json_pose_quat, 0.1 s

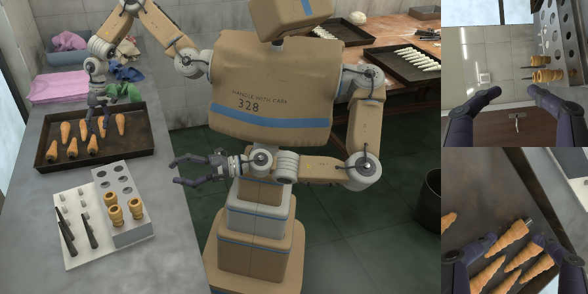R 124 -640 102, 32 -2 -95, 93 -17 32, 50, tips 0 -33 146, 0 33 146. L 401 -212 219, 29 -95 -10, -2 10 -99, 37, tips 0 27 146, 0 -26 146. Base. Camera 1025 70 863, -75 -19 -63, -24 97 0
{"right": {"position": [0.124, -0.640, 0.102], "rotation": [0.112, 0.754, 0.636, 0.120], "gripper": 0.050, "thumb": [0.000, -0.033, 0.146], "index": [0.000, 0.033, 0.146]}, "left": {"position": [0.401, -0.212, 0.219], "rotation": [0.104, -0.107, 0.735, -0.661], "gripper": 0.037, "thumb": [0.000, 0.027, 0.146], "index": [0.000, -0.026, 0.146]}, "base": [0.000, 0.000, 0.000]}

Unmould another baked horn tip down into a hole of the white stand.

{"right": {"position": [0.081, -0.649, 0.101], "rotation": [0.063, 0.825, 0.549, 0.119], "thumb": [0.000, -0.034, 0.146], "index": [0.000, 0.032, 0.146]}, "left": {"position": [0.394, -0.219, 0.221], "rotation": [0.141, -0.056, 0.741, -0.654], "index": [0.000, -0.027, 0.146]}}
